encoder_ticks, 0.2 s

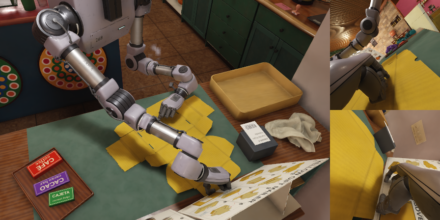R joints 45 -6 47 31 -51 -80, 739 -117 15, 46 -5 -89, 41 90 17, 20, tips 18 23 107, 23 73 110, 5 44 74, -11 40 66, -27 38 60. L joints -6 -6 113 65 -96 -75, 347 25 7, 3 -54 -84, -1 84 -54, 0, tips 21 -44 80, 21 -59 128, 5 -44 74, -11 -40 66, -27 -38 60. Torso joints 492. Base. Camera 809 -614 888, -40 57 -72, 79 62 5
2558,1974,2581,2402,1468,1138,20,18,23,107,23,73,110,5,44,74,-11,40,66,-27,38,60,1977,1981,3335,2786,953,1191,0,21,-44,80,21,-59,128,5,-44,74,-11,-40,66,-27,-38,60,492,0,0,2048

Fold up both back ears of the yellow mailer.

2593,1998,2520,2473,1466,1063,26,8,18,110,23,73,110,5,44,74,-11,40,66,-27,38,60,1964,1975,3321,2757,942,1170,0,22,-45,81,19,-36,120,5,-44,74,-11,-40,66,-27,-38,60,490,0,0,2048
